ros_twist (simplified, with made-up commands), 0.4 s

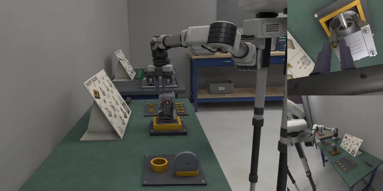R 645 -7 1010, 0 0 -100, -97 24 0, 16. Base. Camera 666 1247 1290, 5 -97 -23, -100 -4 -4

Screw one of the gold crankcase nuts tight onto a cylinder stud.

twist: {linear: {x: 0.000, y: -0.002, z: 0.001}, angular: {x: -0.01, y: 0.00, z: 0.01}}
gripper: {position: 0.014}
cmd_vel: {linear: {x: 0.000, y: 0.000}, angular: {z: 0.000}}
